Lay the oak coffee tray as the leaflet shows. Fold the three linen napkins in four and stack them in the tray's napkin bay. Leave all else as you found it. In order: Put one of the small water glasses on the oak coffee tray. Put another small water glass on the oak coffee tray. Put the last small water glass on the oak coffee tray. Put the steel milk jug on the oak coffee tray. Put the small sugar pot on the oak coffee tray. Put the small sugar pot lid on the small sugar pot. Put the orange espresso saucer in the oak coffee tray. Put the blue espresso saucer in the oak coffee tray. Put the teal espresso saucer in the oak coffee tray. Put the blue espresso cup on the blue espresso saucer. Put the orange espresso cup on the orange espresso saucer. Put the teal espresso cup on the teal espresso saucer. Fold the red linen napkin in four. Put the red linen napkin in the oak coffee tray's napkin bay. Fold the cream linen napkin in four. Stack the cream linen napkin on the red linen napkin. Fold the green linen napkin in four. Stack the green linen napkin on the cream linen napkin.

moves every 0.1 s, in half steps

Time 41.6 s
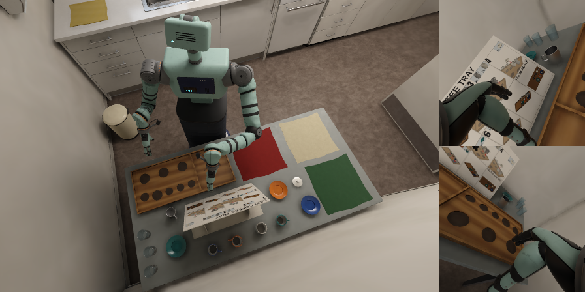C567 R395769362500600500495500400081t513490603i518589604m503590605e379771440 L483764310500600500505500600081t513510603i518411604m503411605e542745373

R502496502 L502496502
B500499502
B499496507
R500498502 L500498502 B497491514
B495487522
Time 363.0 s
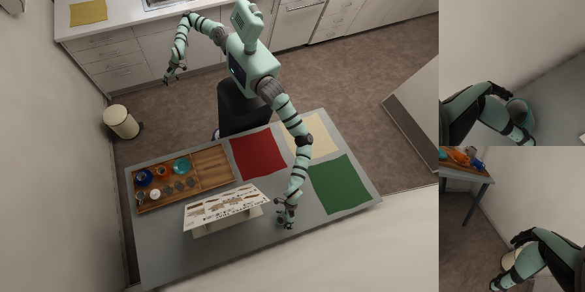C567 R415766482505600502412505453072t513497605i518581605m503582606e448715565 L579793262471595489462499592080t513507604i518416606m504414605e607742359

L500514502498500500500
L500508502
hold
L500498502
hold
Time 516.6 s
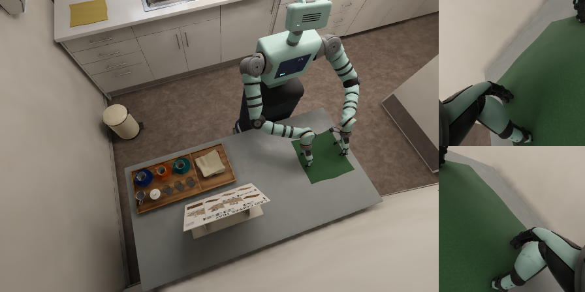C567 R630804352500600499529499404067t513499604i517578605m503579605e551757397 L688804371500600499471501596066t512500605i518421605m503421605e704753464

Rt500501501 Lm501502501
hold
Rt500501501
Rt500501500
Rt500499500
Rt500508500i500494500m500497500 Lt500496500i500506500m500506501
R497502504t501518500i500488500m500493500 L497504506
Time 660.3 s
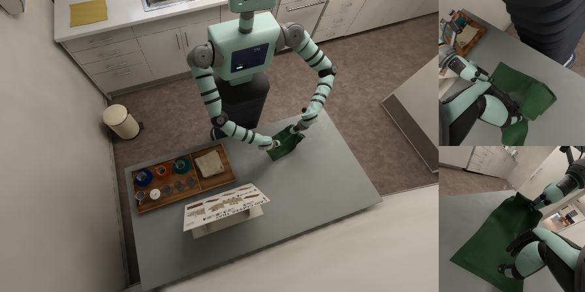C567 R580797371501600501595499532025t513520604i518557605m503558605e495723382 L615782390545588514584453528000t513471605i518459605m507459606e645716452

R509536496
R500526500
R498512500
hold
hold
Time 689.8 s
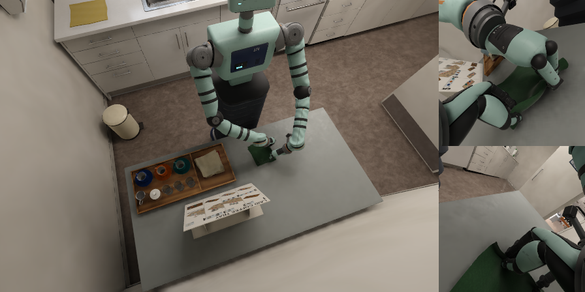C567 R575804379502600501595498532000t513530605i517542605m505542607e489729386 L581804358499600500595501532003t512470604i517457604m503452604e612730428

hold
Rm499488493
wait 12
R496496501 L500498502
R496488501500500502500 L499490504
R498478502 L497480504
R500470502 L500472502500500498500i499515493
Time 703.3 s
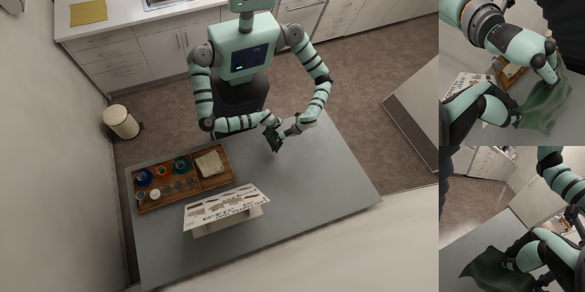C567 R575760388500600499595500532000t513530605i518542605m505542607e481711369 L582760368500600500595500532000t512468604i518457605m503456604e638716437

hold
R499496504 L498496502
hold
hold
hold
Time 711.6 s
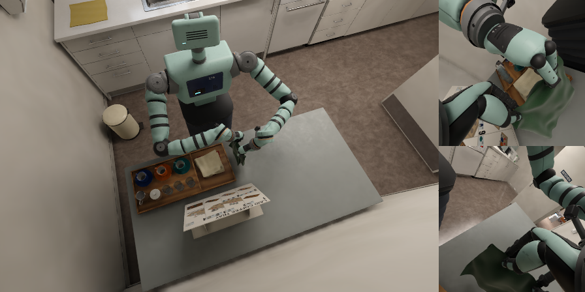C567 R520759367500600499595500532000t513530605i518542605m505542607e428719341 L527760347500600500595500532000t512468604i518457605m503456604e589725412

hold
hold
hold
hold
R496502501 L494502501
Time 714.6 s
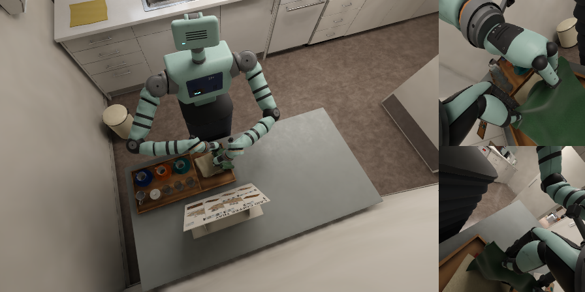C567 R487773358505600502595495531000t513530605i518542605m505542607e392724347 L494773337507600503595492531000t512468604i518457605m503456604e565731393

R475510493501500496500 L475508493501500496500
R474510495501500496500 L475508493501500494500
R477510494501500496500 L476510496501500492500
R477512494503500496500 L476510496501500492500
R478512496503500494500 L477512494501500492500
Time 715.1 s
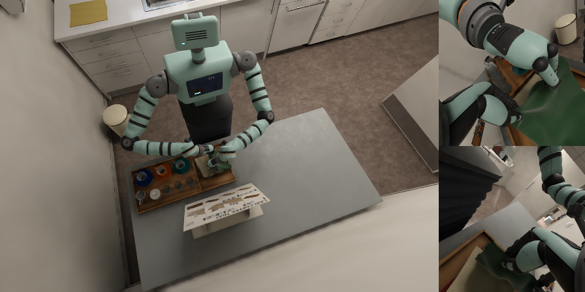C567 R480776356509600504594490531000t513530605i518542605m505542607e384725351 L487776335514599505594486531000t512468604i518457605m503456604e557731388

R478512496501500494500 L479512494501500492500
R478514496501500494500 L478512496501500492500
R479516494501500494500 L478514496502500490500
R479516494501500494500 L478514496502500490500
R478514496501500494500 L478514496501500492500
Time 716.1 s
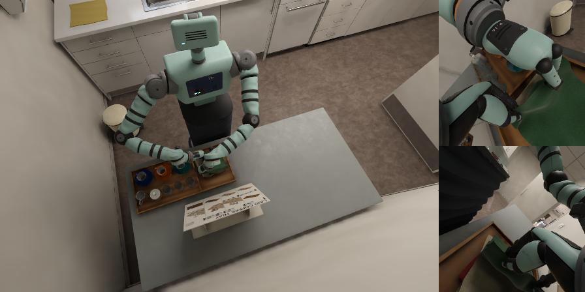C567 R469786352520598507593479531000t513530605i518542605m505542607e373729361 L475786331529595510590469531000t512468604i518457605m503456604e537729382

R482518497501500496500 L482518497501500494500
R483518495501500496500 L482518497501500494500
R484518497 L482516497501500494500e458486494
R486516497500500498500 L484514499501502496500e463484493
R488512498501500496500 L488512498501500496500e468488496
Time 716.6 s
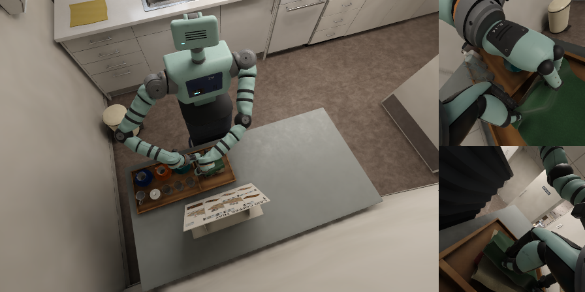C567 R464792350524597508592475531000t513530605i518542605m505542607e371731365 L471792330534593512589464529000t512468604i518457605m503456604e526727381

R492508500 L492508499e474492497
R496504501 L496504501498500498500e482492497
L500500502
R502500502
hold
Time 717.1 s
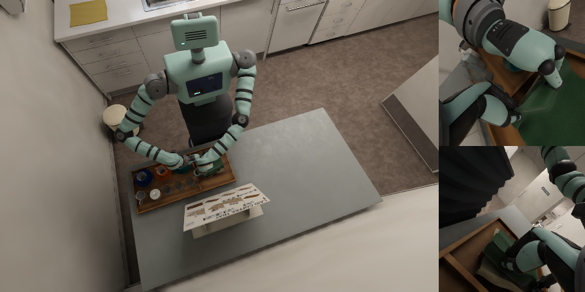C567 R463793350524597508592474531000t513530605i518542605m505542607e371733366 L470793329536593512588462530000t512468604i518457605m503456604e523725381

hold
hold
hold
hold
L503496505
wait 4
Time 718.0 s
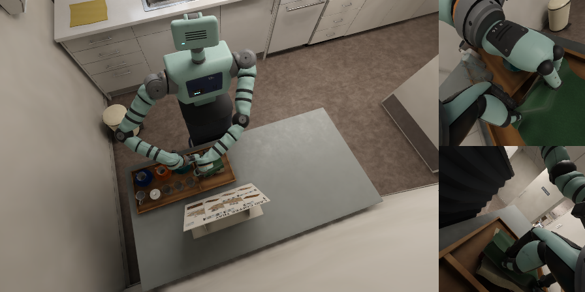C567 R463793350524597508592474531000t513530605i518542605m505542607e371733366 L470793329536593512588463530000t512468604i518457605m503456604e523725381

R505492505 L506492503500500502500
R509486506500500502500 L509486506499500504500e520492494
R515480507499500504500 L515480507499500506500e532486492
R519474508499500504500 L519474508499500506500e540488493
R519470508499500504500 L520472510499500508500e545492496
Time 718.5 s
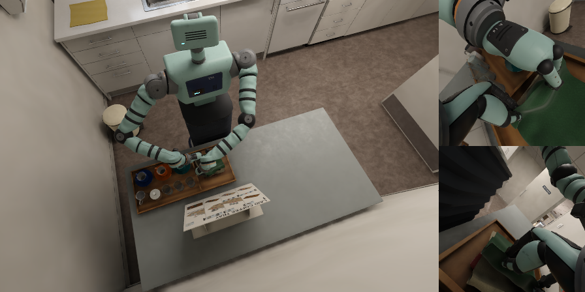C567 R466789351522597508592477531000t513530605i518542605m505542607e372731364 L473789330532594510589467530000t512468604i518457605m503456604e531723379

R520468510497500506500 L522470510498500510500
R522468510497500506500 L522468510498500510500
R522470510499500506500 L522470510498500510500
R524472511499500506500 L524472511498500510500
R526472511497500506500 L526474511498500510500
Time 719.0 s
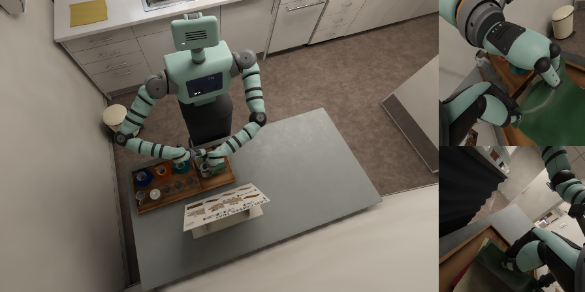C567 R472782353516598506593483531000t513530605i518542605m505542607e375726358 L479782332523597508592476531000t512468604i518457605m503456604e545721380

R528474511497500507500 L528474511498500510500e542506514
R528474511499498508500 L530474512498500510500e542510516
R528474511499498506500 L530476512496500509500
R528476511497500506500 L530478512496500509500
R528476511497500506500 L529476510498500510500
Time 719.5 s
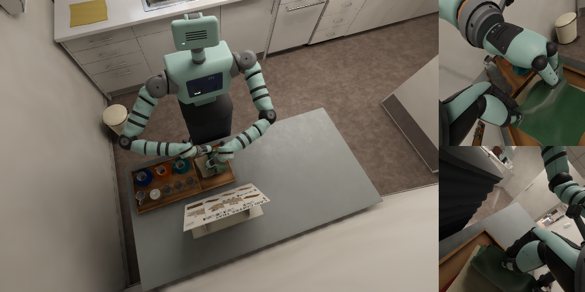C567 R480775355510599503594490532000t513530605i518542605m505542607e382724352 L487776334513599504594486531000t512468604i518457605m503456604e557723384

R528476513499500506500 L528476511498500510500
R530476514499500506500 L530476512499500508500
R530478512497500506500 L530478512499500508500
R530478512497500506500 L530478512497500507500
R530478514499500506500 L530478514497500507500
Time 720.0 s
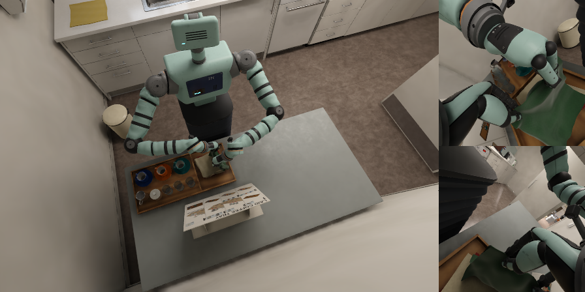C567 R487770358504600502595496532000t513530605i518542605m505542607e391721347 L494770337505600502595494532000t512468604i518457605m503456604e568722389

R528478513499500504500 L530480514499500506500
R528478511497500504500 L528478511499502506500
R528476511497500504500 L528478511499502506500
R528476511 L528478511499500506500
R526476511500500502500 L526476511
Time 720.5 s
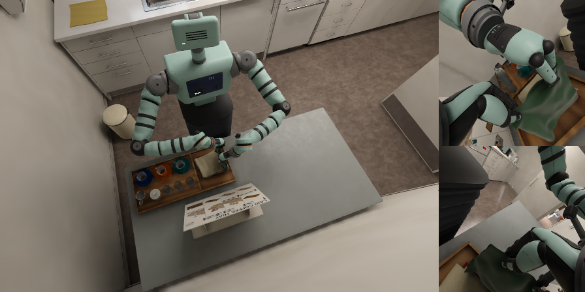C567 R495764360501600500595499532000t513530605i518542605m505542606e400719342 L502764340500600500595500531000t512468604i518457605m503456604e576721395

R526476513 L526476511
R524474511e530496493 L525474509
R524474511 L525474509
R522472510 L522474510
R522472510 L522472510
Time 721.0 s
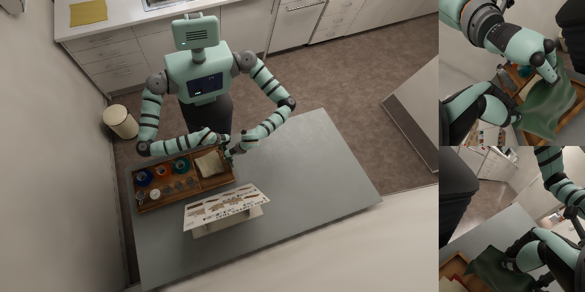C567 R502758363500600500595500532000t513530605i518542605m505542606e409716340 L509758342500600500595500531000t512468604i518457605m503456604e582717399

R520470510 L521470508
R517470509 L517468507
R511472506 L513472507
R509474506 L509476506
R505480505 L505480505
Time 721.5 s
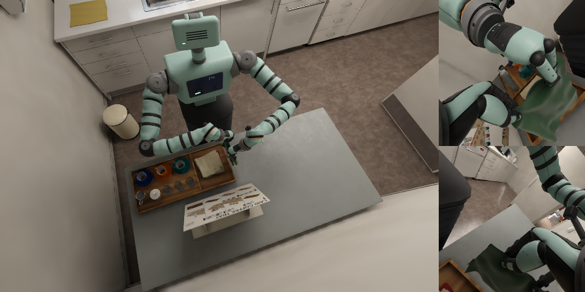C567 R506751364500600500595500532000t513530605i518542605m505542606e414711338 L513751343500600500595500531000t512468604i518457605m503456604e586712401

R504486503 L504484503
hold
R500496502
hold
hold
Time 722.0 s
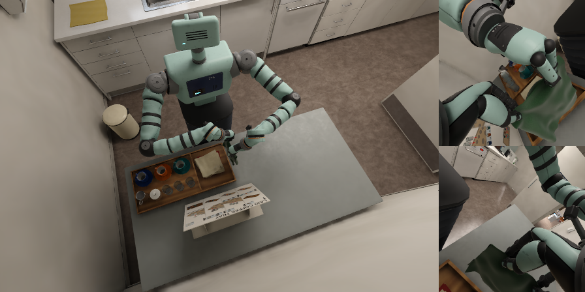C567 R507750364500600500595500532000t513530605i518542605m505542606e415710338 L514750343500600500595500531000t512468604i518457605m503456604e586711401

hold
hold
R496498501 L498498502
L496498501
hold
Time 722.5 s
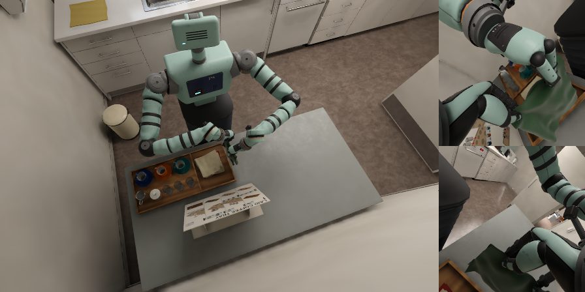C567 R506750364500600500595499532000t513530605i518542605m505542606e414710338 L513750343500600500595500531000t512468604i518457605m503456604e586711401

hold
hold
hold
hold
hold
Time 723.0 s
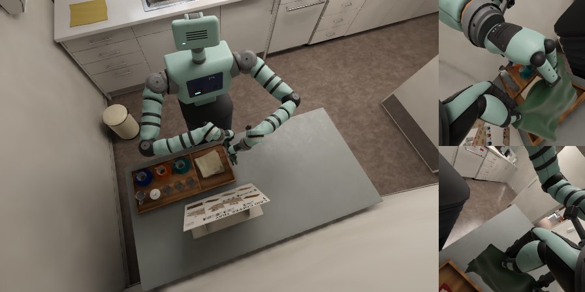C567 R506750364500600500595500532000t513530605i518542605m505542606e414710338 L513750343500600500595500531000t512468604i518457605m503456604e586711401

hold
hold
hold
R502502502 L502502502
R504508503 L503508505
R506514503 L505512505
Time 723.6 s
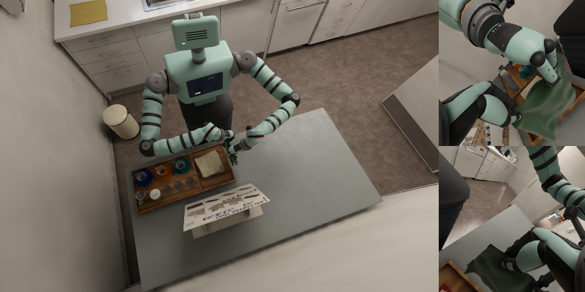C567 R507751364500600500595499532000t513530605i518542605m505542606e415711338 L514751344500600500595500531000t512468604i518457605m503456604e586712401

R506518503 L507516503
R507520505 L507522503
R507522505 L505524505
R506524503500500502500 L503524505
R500526500 L500524502
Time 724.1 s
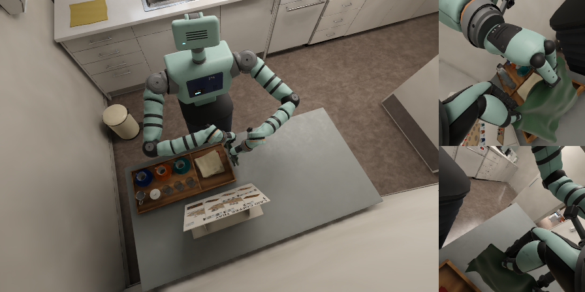C567 R509757365500600500595500532000t513530605i518542605m505542606e417715339 L516758344500600500595500531000t512468604i518457605m503456604e587716403

R496526501 L496524499
R492524500 L492524500
R488520498 L486522499498498500500
R484518497 L482516497
R478510496 L479508494
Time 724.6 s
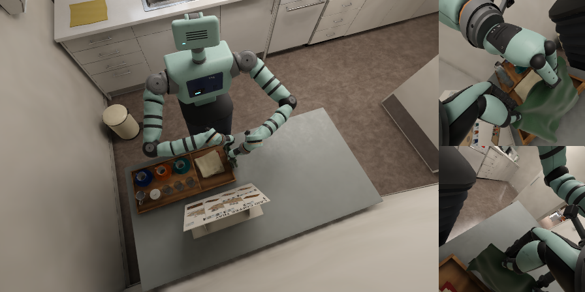C567 R507764364499600500595500532000t513530605i518542605m505542606e414720340 L514765343500600500595500532000t512468604i518457605m503456604e585720403

R474504495 L475502493
R471502492 L473500493
R471500492 L471500494
R471498492 L471500494
R471498492 L471498492
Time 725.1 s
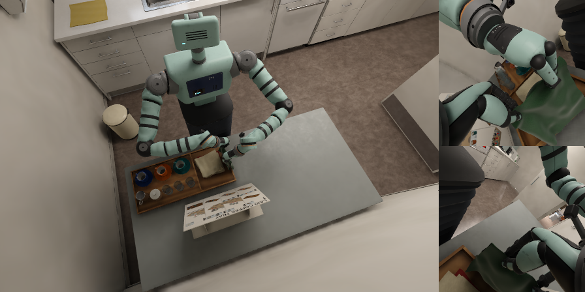C567 R499766361500600500595500532000t513530605i518542605m505542606e406719341 L506766341500600500595500532000t512468604i518457605m503456604e580721398

R473498493 L471498492
R473500493 L473498493
R471500492500500500500 L473498493
R471500494 L473500493500500498500
R472504495500500498500 L471502494
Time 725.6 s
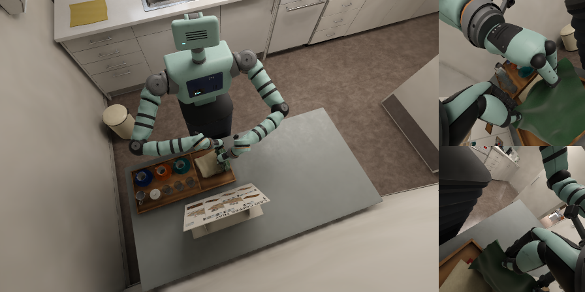C567 R491766359500600500595500532000t513530605i518542605m505542606e398718343 L498766338501600500595499532000t512468604i518457605m503456604e574722393

R475506493 L473504493501500496500
R473506493503500496500 L473506493501500494500
R473506493 L473508493501500494500
R475510493501500496500 L474508495501500494500
R477512494501500494500 L476510496501500492500
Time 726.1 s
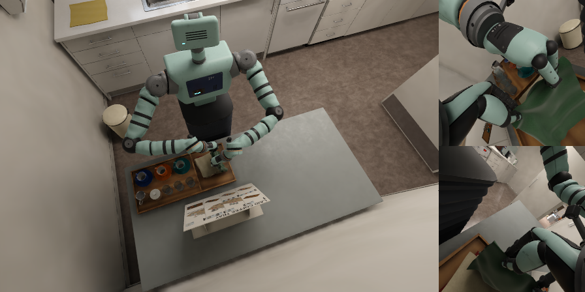C567 R484769356504600502595496532000t513530605i518542605m505542606e389719346 L491769336506600502595494532000t512468604i518457605m503456604e566721388

R476512496501500494500 L476512496501500492500
R476514496501500494500 L477514494501500492500
R477516494503500494500 L477514494501500492500
R479516494503500496500 L478514496502500490500
R480516496501500496500 L478516496502500490500
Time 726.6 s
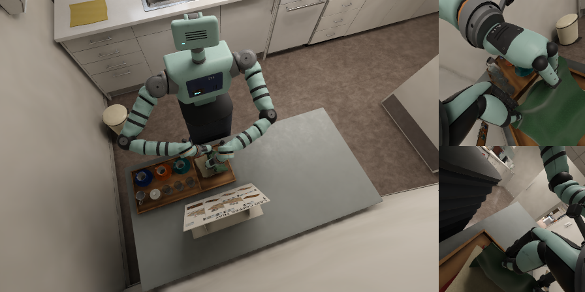C567 R478774354509600504594490532000t513530605i518542605m505542606e382721351 L485774334514599505594485531000t512468604i518457605m503456604e557721383

R480516496501500494500 L480518496503500493500
R478518496501500494500 L480518496503500493500
R480518496501502494500 L480516496501500492500
R482518497501500494500 L480516496501500492500
R482520497501500494500 L482520497501500492500
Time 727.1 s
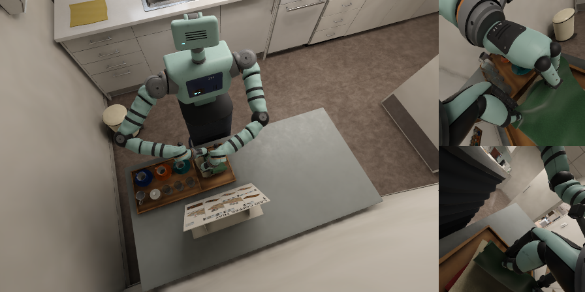C567 R472779353515599505594484531000t513530605i518542605m505542606e376724356 L479779332522597508592477531000t512468604i518457605m503456604e546721380

R484520497503500494500 L484520497502500490500
R484522497503500494500 L484520497502500490500
R486522497501500494500 L486520497502500490500
R488522498501500494500 L486522497501500492500
R488524498501500496500 L488522498501500494500
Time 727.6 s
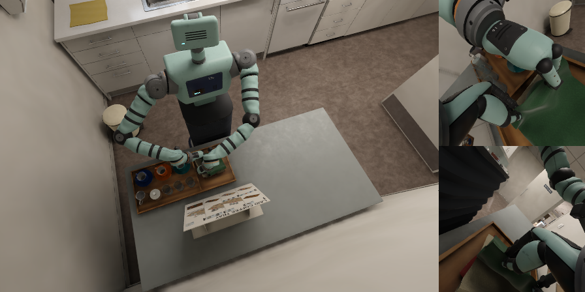C567 R468786351521598507593478531000t513530605i518542605m505542606e373728361 L475786330530595511590468530000t512468604i518457605m503456604e535722379

R490524500501500496500 L490522500501500494500
R492520500501500496500 L492520500501500494500
R494516499 L494516501499500494500e472498499
R496512501500500498500 L496512501499500496500e478492498
R498506502 L498508502e482496497
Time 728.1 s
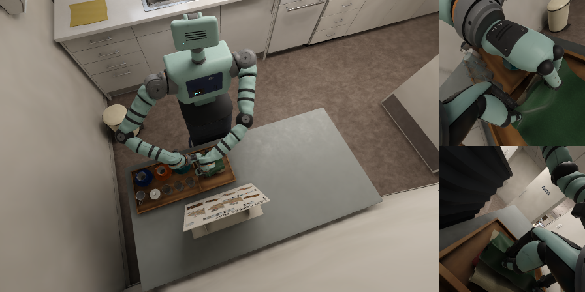C567 R465792350524597508592475531000t513530605i518542605m505542606e372732364 L472792330535593512588463530000t512468604i518457605m503456604e527723379

R500502502
L502498502500500500500
hold
hold
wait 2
R504496503
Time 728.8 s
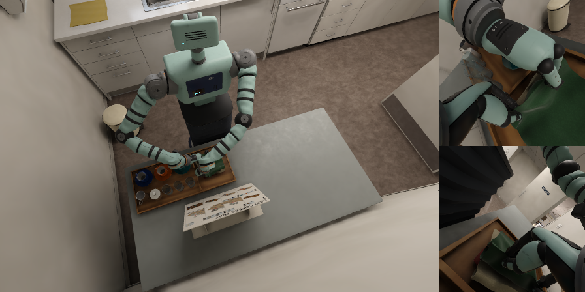C567 R465793350524597508592475531000t513530605i518542605m505542606e372732365 L472793329535593512588463530000t512468604i518457605m503456604e527722379

L503496505
hold
hold
hold
L502496502
R503494505 L504492503
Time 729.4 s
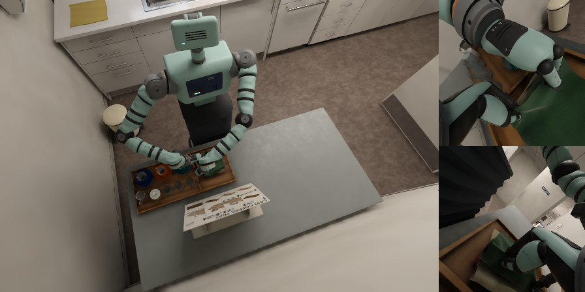C567 R466793350524597508592475531000t513530605i518542605m505542606e372732365 L473793330535593512588463529000t512468604i518457605m503456604e527722379

R509486506500500502500 L509486504499500504500
R515476507499500504500 L515476507499500508500
R521468508497500506500 L520468510496500509500
R525464509497500507500 L526464511496500511500
R528460511497500507500 L530460512495500513500
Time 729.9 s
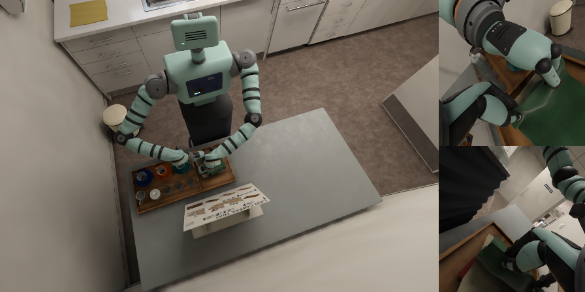C567 R470786352519598506593480531000t513530605i518542605m505542606e374728360 L477786331527596509591471530000t512468604i518457605m503456604e539721379

R532458512497500507500 L532458512495500513500
R534460515498500510500 L536460515497500514500
R536462515498500510500 L538462515497500514500
R538464515496500509500 L538464513497500514500
R538464515496500509500 L538466515497500514500
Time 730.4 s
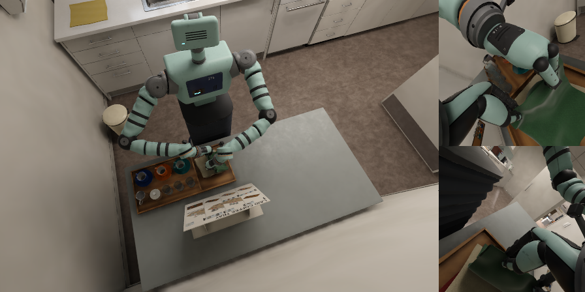C567 R480776355510599503594489531000t513530605i518542605m505542606e382723352 L486775334515599505594485532000t512468604i518457605m503457604e557719383

R540464516499500508500 L540466516495500513500
R540464516497500507500 L540464516496500511500
R538464515497500507500 L540466516498500510500
R538466515499500506500 L538468515498500510500
R538466515499500506500 L538468515498500510500
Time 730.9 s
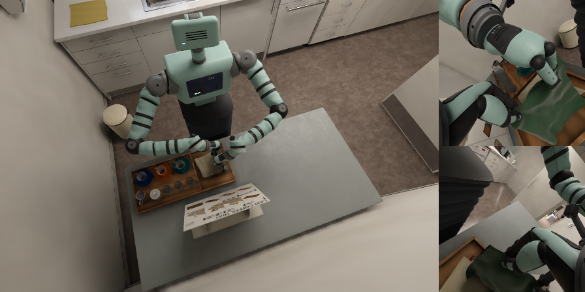C567 R490767358503600501595497531000t513530605i518542605m505542606e394719345 L497767338504600501595496532000t512468604i518457605m503457604e571718390

R538466515497500506500 L540468516499500508500
R540468516 L540470516499500506500
R542472516500500502500 L540470516
R539472518 L540472516
R540474516 L542474516
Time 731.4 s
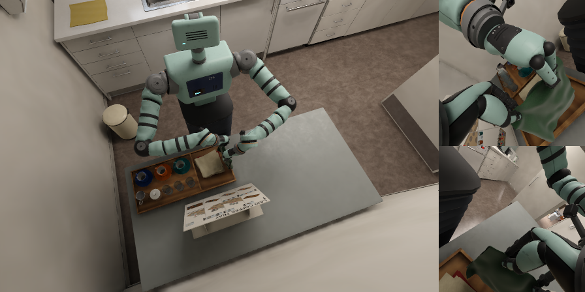C567 R501759362500600500595500531000t513530605i518542605m505542606e407715340 L508759341500600500595500532000t512468604i518457605m503457604e582714397

R542476516e546498494 L542478516
R544482516 L542482516
R543490518 L544488516
R545494519 L546496517
R546496517 L548498517
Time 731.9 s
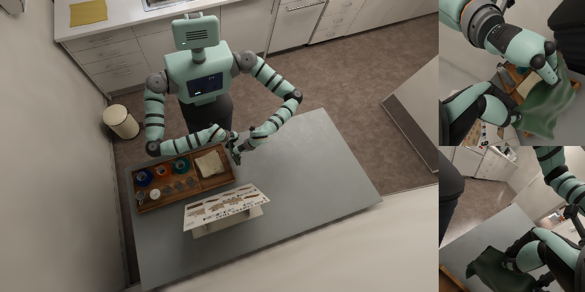C567 R514756366500600501595500531000t513530605i518542605m505542606e421714339 L521756346500600500595500532000t512468604i518457605m503457604e590711405

R546498517 L547500519
R545500519 L545502519
R543506518 L544504516
R542510516 L542508516
R540514516 L540514516500500500500
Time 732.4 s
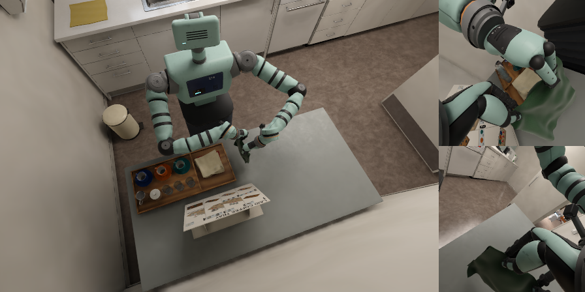C567 R527759370500600501595500531000t513530605i518542605m505542606e434715341 L534759350500600500595500532000t512468604i518457605m503457604e596711415

R540516516 L540518516
R538516515 L538516515
R530514512 L532514512
R522510510 L522510510
R515506507 L515506507
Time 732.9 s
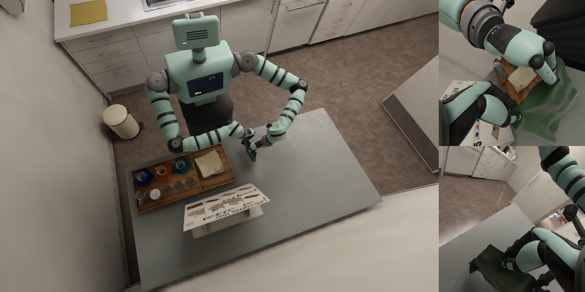C567 R536763374500600500595500531000t513530605i518542605m505542606e444718344 L543763353500600500595500532000t512468604i518457605m503457604e599712422

R507502505 L507502505
R502498502 L501500504
hold
hold
hold
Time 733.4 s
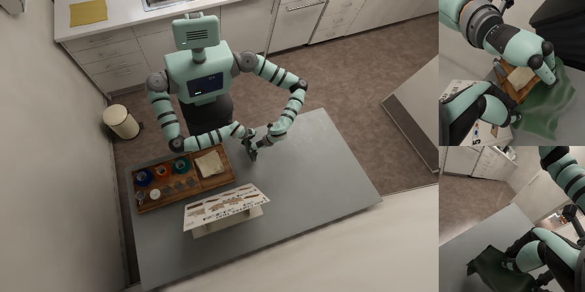C567 R537764374500600500595500531000t513530605i518542605m505542606e445718345 L544764354500600500595500532000t512468604i518457605m503457604e599713423

hold
hold
R494496501 L494496499
hold
hold
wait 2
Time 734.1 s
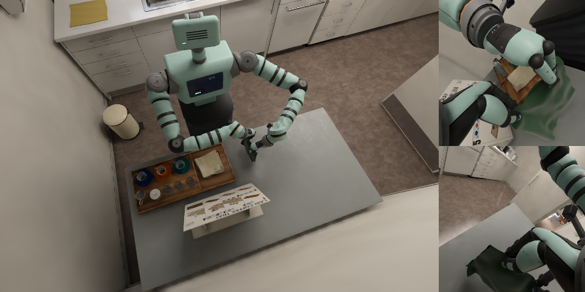C567 R537763374500600500595500531000t513530605i518542605m505542606e445718345 L544764353500600500595500532000t512468604i518457605m503457604e599713422

hold
hold
hold
hold
hold
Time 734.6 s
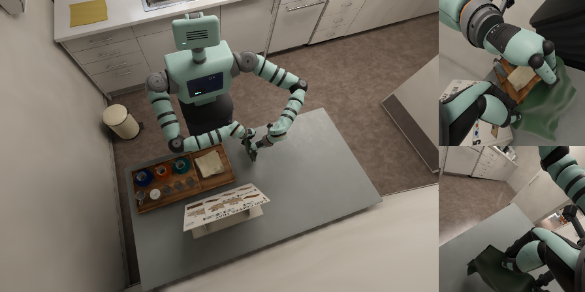C567 R537763374500600500595500531000t513530605i518542605m505542606e445718345 L544764353500600500595500532000t512468604i518457605m503457604e599713422

hold
hold
R492492500 L492492500
R484486499 L484486497
R476480496 L476480496
R471476492 L472474495
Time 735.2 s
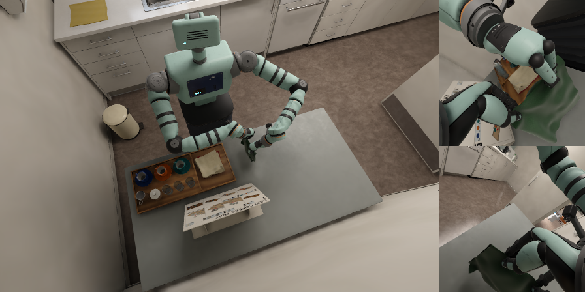C567 R534761373501600500595499531000t513530605i518542605m505542606e442717343 L541762353500600500595500532000t512468604i518457605m503457604e599712421

R467474492500498502500 L469470492
R465472491 L465470491500502500500
R463474491 L461474491
R459478490 L459478490500500502500
R457482490 L458480488
